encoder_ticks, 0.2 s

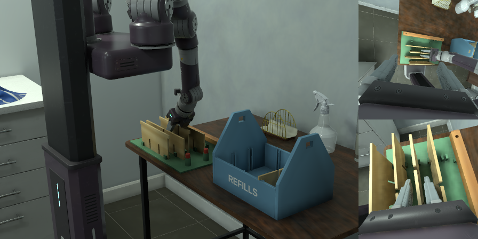R joints -35 71 58 41 117 34 13, 338 139 80, 3 63 -78, 100 -5 0, 30. L joints 38 3 30 116 40 38 103, 351 305 447, 26 -30 -92, -13 -95 28, 94. Torso joints 920. Base. Camera -675 -1377 701, 54 79 -30, 82 -57 -3
1653,2860,2713,2515,3381,2436,2197,30,2482,2083,2388,3363,2508,2477,3219,94,920,0,0,2048

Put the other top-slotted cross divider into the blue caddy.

1653,2859,2713,2516,3381,2435,2198,0,2482,2083,2388,3363,2508,2477,3219,94,920,0,0,2048
